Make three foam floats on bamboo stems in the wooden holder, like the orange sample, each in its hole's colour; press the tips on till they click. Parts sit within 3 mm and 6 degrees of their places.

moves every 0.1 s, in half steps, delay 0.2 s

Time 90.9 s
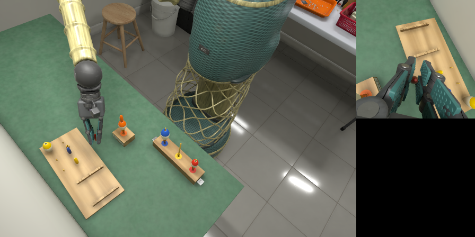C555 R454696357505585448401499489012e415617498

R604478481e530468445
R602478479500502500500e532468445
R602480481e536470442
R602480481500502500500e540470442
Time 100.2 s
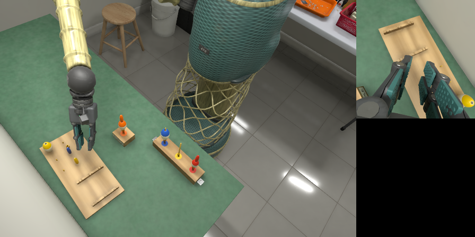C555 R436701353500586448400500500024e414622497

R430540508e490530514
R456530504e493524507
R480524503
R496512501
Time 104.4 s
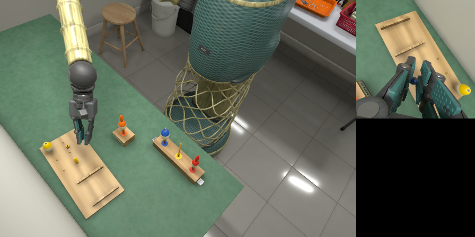C555 R444695358496586448400499505013e414616500

R597458512e519458481
R597462514500502500500e521460479
R597464514500502500500e525460474
R599466514500504500500e526462472
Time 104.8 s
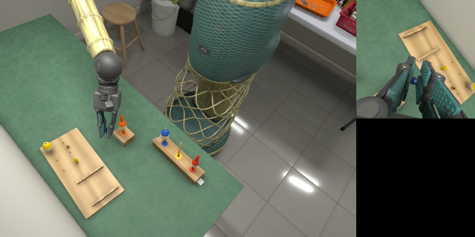C555 R465686361495585448400498507013e419607496

R601466512e530460467
R599470514500504500500e531460465
R601474513e535462461
R601480513500502500500e538466456
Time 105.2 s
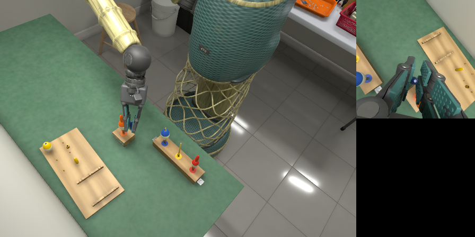C555 R486679364493585448401498510013e425598490

R599486514502502500500e540468454
R587498512500502500500e536478454
R570508510500502500500e528488459
R541518506
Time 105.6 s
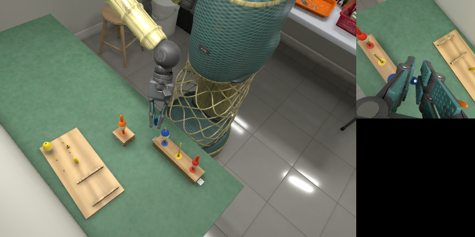C555 R507676367492585448401498512013e433591480

R514520502
R502514500
hold
hold
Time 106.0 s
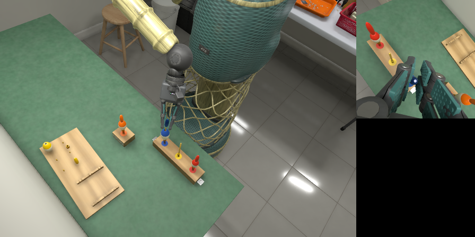C555 R512680367492585448401498513013e435592476

hold
R500510502
R498518502
R500516502
R500510500
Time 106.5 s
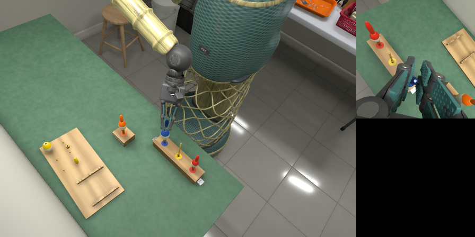C555 R512681368492585448401498513013e435593475

R500510500
R502512500
R504512499
R506512499e499512490
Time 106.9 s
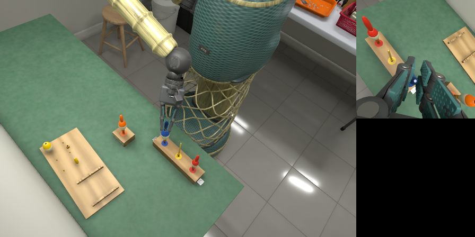C555 R512684368492585448401498513013e435593475

R508514499
R506516499
R504514499
R502514500
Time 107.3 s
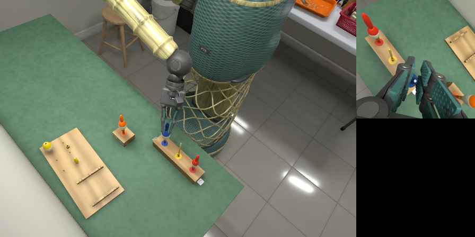C555 R513686367492585448401498513013e435595473

R500512498
hold
R500506498
R500500498
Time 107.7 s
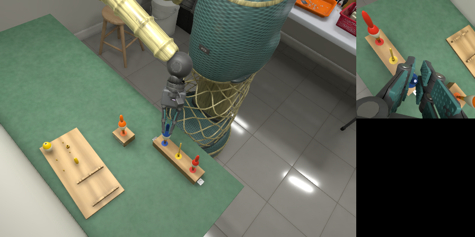C555 R514687368492585448401498513013e435595472

R500496498
R500492500
R500492500
hold
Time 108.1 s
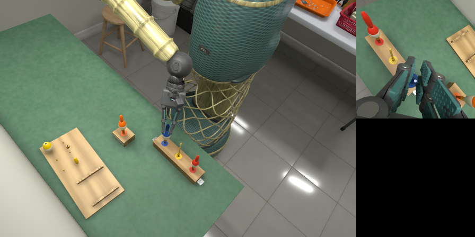C555 R514686367492585448401498513013e435595473

hold
hold
R506502499501500504500
R512504498501500508500
R510506497
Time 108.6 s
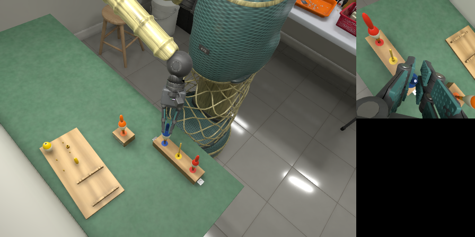C555 R514686367491585448401498513013e436594472

R504506497503500504500
hold
R500500502500500500510
R502500500500500500508
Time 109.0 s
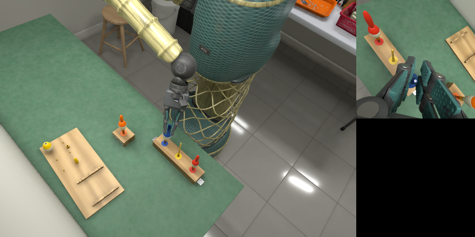C555 R515687367488585449401494512013e438593470

hold
hold
R500500500500500498500
R492500501499500494500e480518515
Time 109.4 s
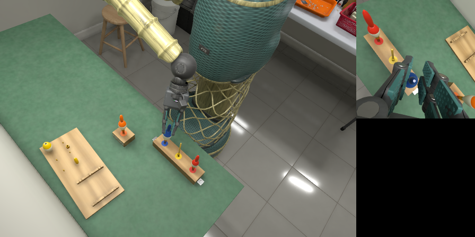C555 R515687367488585449401494513021e438593470

R484500502499500490500
R484500502499500492500
R490498501499500496500
hold
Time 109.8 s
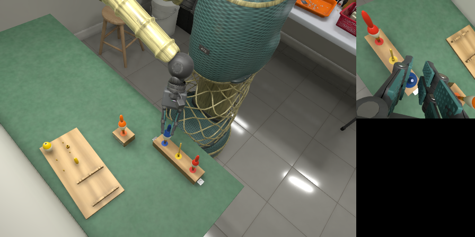C555 R513687367492585449401499513021e434596473

hold
R502496500
R504488499
R506474499
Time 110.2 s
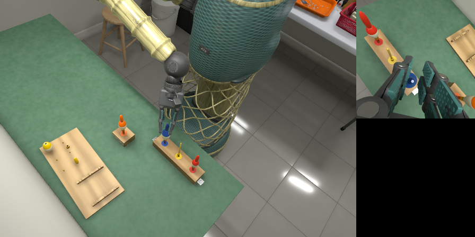C555 R512687367493585448401500513021e434596474

R504466499500500500507
R502466502
R500466500e500488512
R498454498e500484516
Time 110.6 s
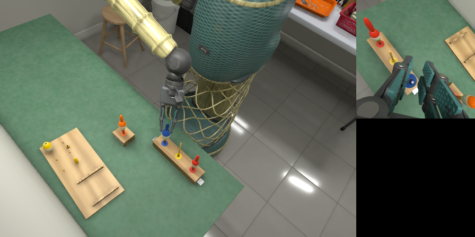C555 R513681367493585448401500513026e435592475

R490442499e500478524
R465452499500502500500e489486534
R435476495500504500500e476504542
R410500493500506500500e468518543
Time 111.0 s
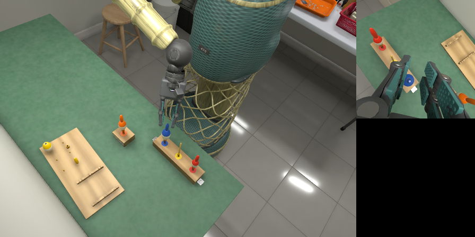C555 R511671367493585448401500513028e434589481

R400516492500508500495e466526541
R400524492500510500500e467528539
R402530494500510500500e469532535
R402534494500510502500e470532533
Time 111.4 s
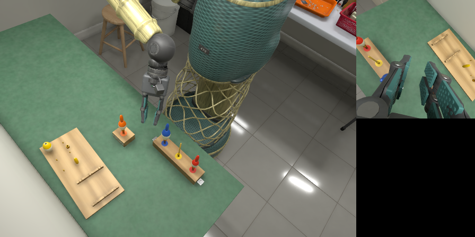C555 R492672366491585449402500518023e427594490

R402536494500508502500e474532528
R406540494500508500500e475534526
R406540492500510500500e477532524
R406544494500510502500e479536519
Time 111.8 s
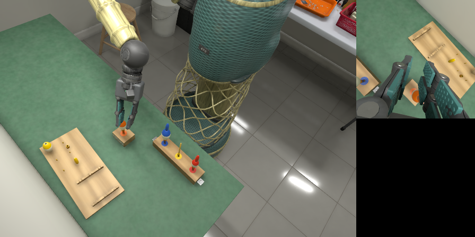C555 R471679365487586450403500524023e421601496

R406546494498510502500
R406546494498510500500
R410548493500508500500
R410550493500508500500e485536508
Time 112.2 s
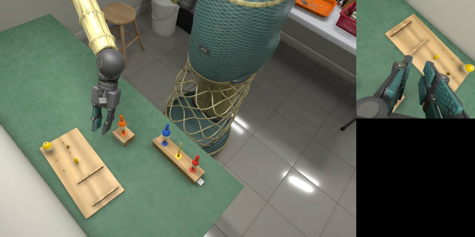C555 R450689363484586451405500531023e417609500

R412552495500510502500e485540506
R412556495500510502500
R418560494500508500500
R433558496500506500500
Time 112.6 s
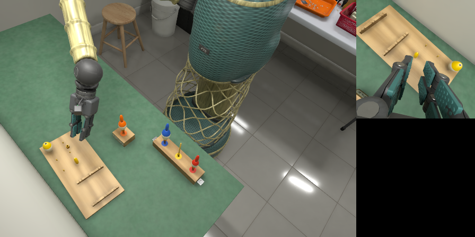C555 R430700362481586453407499537023e414617501

R449552497498506500500e492534499
R471540498e494528499
R490528499e497516496
R500512498500500502500e499506496
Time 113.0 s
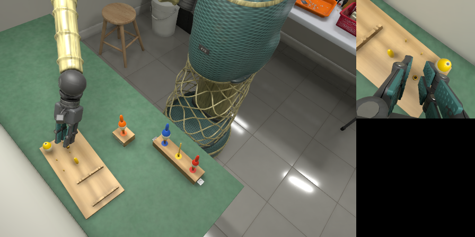C555 R417713362479586453409500541023e412624500

hold
hold
hold
R500510502
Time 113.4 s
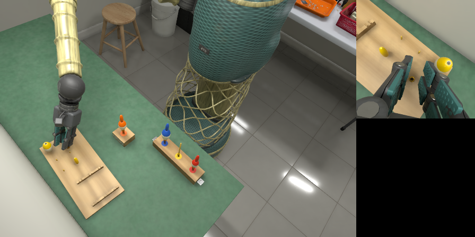C555 R416715361478586453409499541023e412625500

R500520502
R500528500
R500528500
R500522500
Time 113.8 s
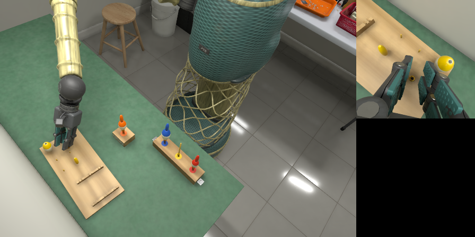C555 R416718362478586453409499541023e412626499

R500512500
R500506500
R502504500
hold
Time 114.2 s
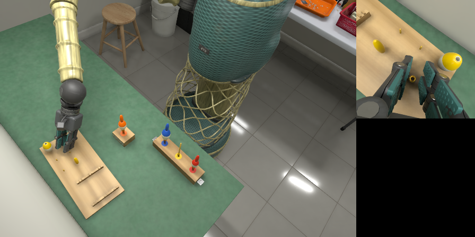C555 R416722362478586453409499541023e412627498

hold
R500500500500500500485
hold
hold
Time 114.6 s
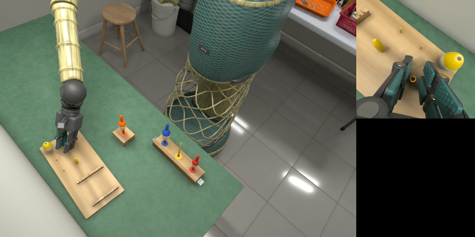C555 R416723362478586453409499541023e412628498

hold
hold
R502498500500500500496
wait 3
R500486500
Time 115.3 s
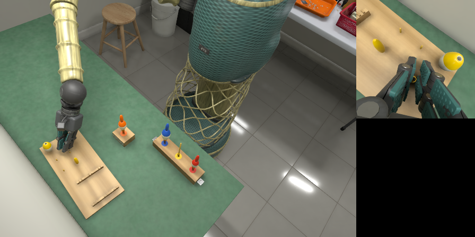C555 R416723362478586453409499541011e412628498

R502470500e499490510
R516448500e503480506
R532434497e507466505
R556430496e510460499
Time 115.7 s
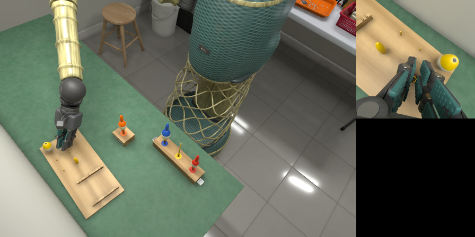C555 R417717362478586453409499541011e412625500

R580436494500498500500e513460490
R592444495502496500500e516460484
R596450494502496500500e519462477
R600458493500496500500e520466473
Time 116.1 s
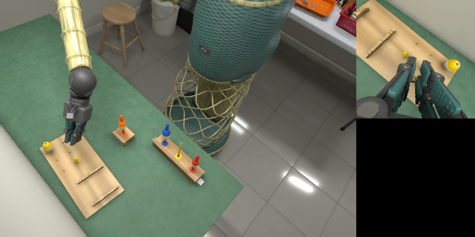C555 R433703361479586453408499540011e415616498

R600460493500496500500e522466469
R602464493e523466466
R602464493500496498500e525468464
R602468493e527470462
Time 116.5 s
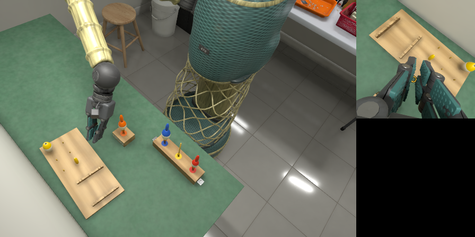C555 R454694359480585452407499538011e420609491

R602468493500496500500e530470457
R604470493e534472455
R606472493502496500500e537470452
R604474493e539474450
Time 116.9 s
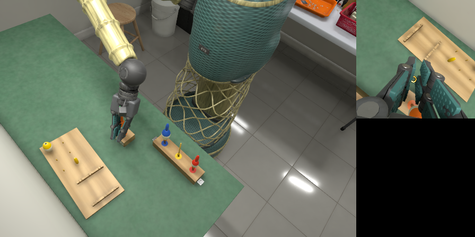C555 R476687358481585451407499536011e426602482

R604476493500496500500e541474450
R606480495e543476447
R608482492500496498500e547476447
R606486493e550480444
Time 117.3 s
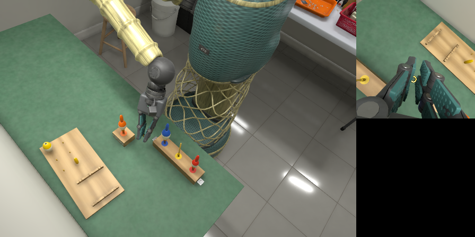C555 R499682356482585451406499533011e435596471

R604492493500496500500e552484444
R592502495e547490449
R574512495e540498454
R544518498
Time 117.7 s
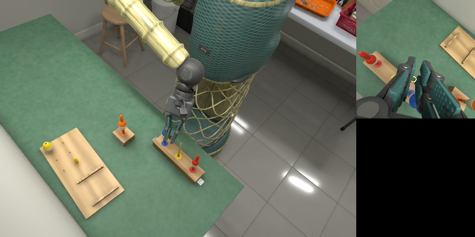C555 R521680354483585451405499531011e446593459

R516520500
R502514502
R500504500
hold
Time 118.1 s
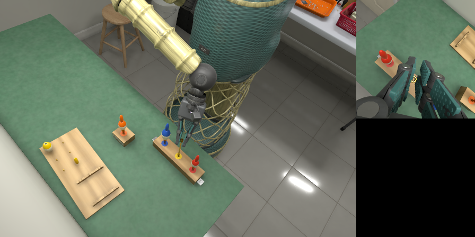C555 R526684354483585451405499531011e450593455

hold
R500508500
R500514500
R500514500
